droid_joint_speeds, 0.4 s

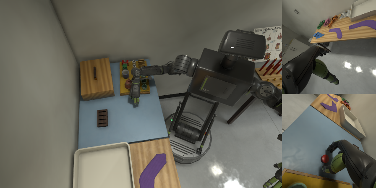R joints -36 11 64 113 71 -87 -66, 142 -474 33, 0 0 -100, 94 33 0, 58, tips 15 10 124, 23 83 125, 6 83 125, -10 40 66, -22 39 60. L joints 46 69 -16 117 78 -91 17, 434 338 344, -1 1 -100, -96 29 1, 96, tips 15 12 123, 21 -106 124, 4 -106 125, -13 -107 122, -28 -104 102. Torso joints 462. Base. Camera 800 -146 1236, -50 -22 -84, -41 91 0

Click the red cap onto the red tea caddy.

[0.01, -0.02, -0.04, -0.09, -0.03, 0.06, -0.09, 0.56, 0.000, 0.009, 0.000, 0.000, -0.012, 0.000, 0.000, -0.012, 0.000, 0.000, 0.000, 0.000, 0.000, 0.000, 0.000, 0.00, 0.00, 0.00, 0.00, 0.00, 0.00, 0.00, 0.00, 0.000, 0.000, 0.000, 0.000, 0.000, 0.000, 0.000, 0.000, 0.000, 0.000, 0.000, 0.000, 0.000, 0.000, 0.000, 0.000, 0.000, 0.000, 0.000]
